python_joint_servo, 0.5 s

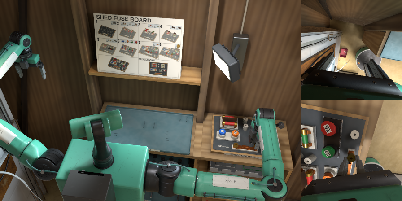R joints 74 94 -69 97 -88 95 -106, 433 -650 69, 0 0 -100, -95 -32 0, 22. L joints 152 62 -126 89 116 -111 23, 499 476 342, 0 0 -100, 0 -100 0, 110. Torso joints 494. Base. Camera -673 -312 1387, 71 12 -69, 15 -99 -2
right.servo_j([1.291, 1.644, -1.196, 1.692, -1.535, 1.663, -1.848])
right.gripper.move(0.022)
left.servo_j([2.651, 1.080, -2.192, 1.552, 2.027, -1.945, 0.406])
left.gripper.move(0.110)
torso.move(0.494)
base.move(0.000, 0.000, 0.000)

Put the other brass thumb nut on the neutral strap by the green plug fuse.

right.servo_j([1.275, 1.648, -1.210, 1.702, -1.541, 1.627, -1.842])
right.gripper.move(0.000)
